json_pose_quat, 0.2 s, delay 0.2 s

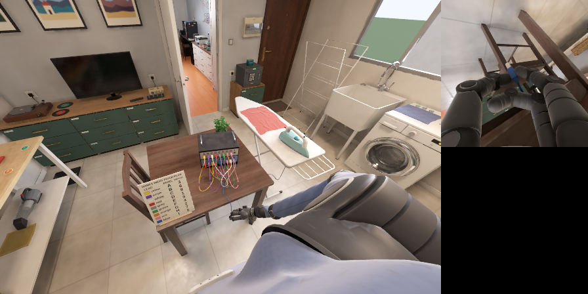R 500 -386 566, 58 53 -62, -24 84 49, 0, tips 0 -16 169, 15 9 175, -15 -25 119. Base. Camera 123 -54 1737, 61 -39 -69, -54 -84 0
{"arm": {"position": [0.500, -0.386, 0.566], "rotation": [0.329, -0.031, 0.900, 0.284], "gripper": 0.000, "thumb": [0.000, -0.016, 0.169], "index": [0.015, 0.009, 0.175], "middle": [-0.015, -0.025, 0.119]}, "base": [0.000, 0.000, 0.000]}

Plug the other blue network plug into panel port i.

{"arm": {"thumb": [0.000, -0.002, 0.162], "index": [0.015, -0.008, 0.167]}}
